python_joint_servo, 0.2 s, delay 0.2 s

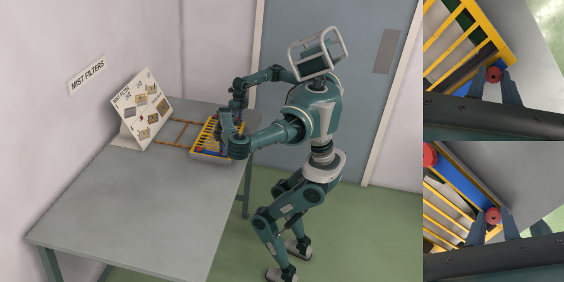R joints 83 18 -82 98 -96 97 95, 427 -21 64, 0 -1 -100, -27 -96 0, 26. L joints 112 74 -114 130 -87 84 -72, 339 291 67, 0 1 -100, -81 59 1, 26. Torso joints 358. Base. Camera -370 1617 1171, 41 -71 -57, -86 -52 2
right.servo_j([1.448, 0.322, -1.428, 1.713, -1.678, 1.694, 1.654])
right.gripper.move(0.026)
left.servo_j([1.961, 1.284, -1.995, 2.262, -1.519, 1.473, -1.250])
left.gripper.move(0.026)
torso.move(0.358)
base.move(0.000, 0.000, 0.000)

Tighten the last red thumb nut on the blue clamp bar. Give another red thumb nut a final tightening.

right.servo_j([1.435, 0.317, -1.415, 1.714, -1.690, 1.709, 2.115])
right.gripper.move(0.016)
left.servo_j([1.932, 1.289, -1.960, 2.259, -1.522, 1.486, -2.123])
left.gripper.move(0.016)
